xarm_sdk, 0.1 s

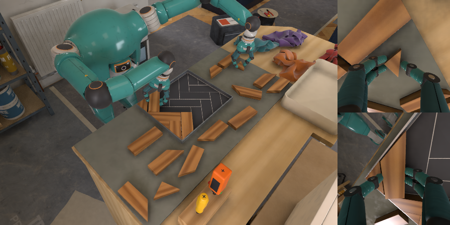R 387 -17 45, -17 -16 -97, 69 69 -23, 44, tips 0 -31 145, 12 30 147, -12 30 147. L 513 509 36, 0 0 -100, 65 76 0, 30, tips 0 24 145, 12 -23 146, -12 -23 147. Base. Camera 963 -525 841, -45 47 -76, 71 70 1
right.set_servo_cartesian([386.8, -17.3, 45.2, -166.7, -0.3, 135.1])
right.set_gripper_position(297)
right.move_thumb(0.0, -31.0, 145.3)
right.move_index(11.5, 30.2, 146.8)
right.move_middle(-11.5, 30.2, 146.6)
left.set_servo_cartesian([513.0, 509.2, 36.1, -179.9, -0.1, 139.3])
left.set_gripper_position(201)
left.move_thumb(0.0, 24.0, 145.1)
left.move_index(11.5, -22.9, 146.4)
left.move_middle(-11.5, -22.8, 146.6)
base.move(0.0, 0.0, 0.0)

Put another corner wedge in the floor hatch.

right.set_servo_cartesian([386.7, -17.0, 45.5, -166.7, -0.3, 135.1])
right.set_gripper_position(198)
right.move_thumb(0.0, -24.5, 143.8)
right.move_index(11.5, 24.2, 145.3)
right.move_middle(-11.5, 24.7, 145.1)
left.set_servo_cartesian([512.9, 509.2, 36.3, -179.9, -0.1, 139.3])
left.set_gripper_position(155)
left.move_thumb(0.0, 20.3, 145.2)
left.move_index(11.5, -18.7, 146.5)
left.move_middle(-11.5, -18.8, 146.6)
base.move(0.0, 0.1, 0.0)
